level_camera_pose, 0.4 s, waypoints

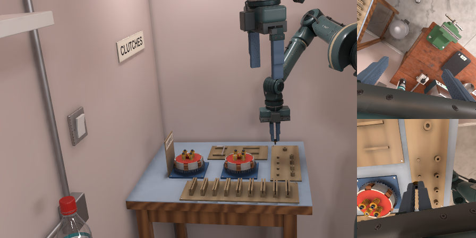R 317 621 1547, 0 100 0, 100 0 -8, 8. L 159 187 850, 0 100 0, 18 0 -98, 110. Base. Camera 724, -3 31 95, 100 9 0
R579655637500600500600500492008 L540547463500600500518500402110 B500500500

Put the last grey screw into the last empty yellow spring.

R561650631500600500573500569000
